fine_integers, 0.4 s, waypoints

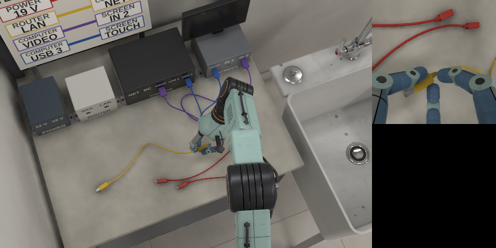R 464 -130 61, -11 48 -87, 84 52 18, 15, tips 0 -19 146, 12 7 145, -13 7 145. Base. Camera 83 145 1454, 31 -18 -93, -48 -88 1
46378,-12967,6120,-12859,-24362,-5490,1529,0,-1852,14556,1154,690,14469,-1346,656,14507,0,0,0

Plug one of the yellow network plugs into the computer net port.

47034,-11568,8050,-10713,-24206,-1303,2204,0,-2026,14570,1667,965,14581,-1615,948,14614,-26,-29,2
